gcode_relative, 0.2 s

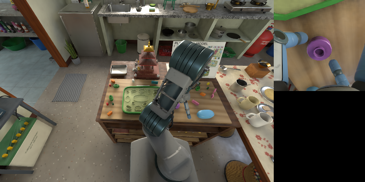R 421 -125 45, 0 0 -100, 44 -90 0, 68, tips 0 -43 158, 124 0 138, 0 43 158, -124 0 138. Base. Camera 14 163 742, 60 0 -80, 0 -100 0

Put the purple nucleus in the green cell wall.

G91 G1 X0.1 Y0.2 Z-6.5 A0.0 B0.0 C0.0 S65.3
M100 (thumb) 0.0 -0.7 1.0
M100 (middle) 0.0 1.5 1.0
